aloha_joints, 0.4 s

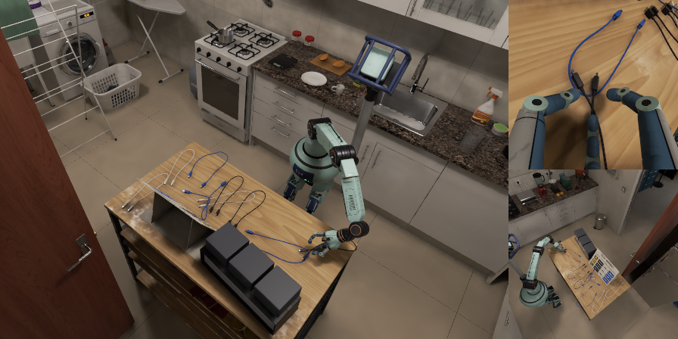R joints -48 60 60 133 -75 38, 517 347 53, 37 -56 -74, -85 -52 -3, 46, tips 0 -31 146, 27 16 147, -27 15 147. Torso joints 291. Base. Camera 1502 632 1574, -57 -40 -72, -62 78 6
[-0.829, 1.044, 1.052, 2.313, -1.311, 0.662, 0.33, 0.000, -0.031, 0.146, 0.027, 0.016, 0.147, -0.027, 0.015, 0.147, 0.291, 0.000, 0.000, 0.000]

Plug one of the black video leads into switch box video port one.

[-0.818, 1.042, 1.061, 2.306, -1.302, 0.660, 0.30, 0.000, -0.028, 0.146, 0.024, 0.014, 0.147, -0.024, 0.014, 0.147, 0.291, 0.000, 0.000, 0.000]
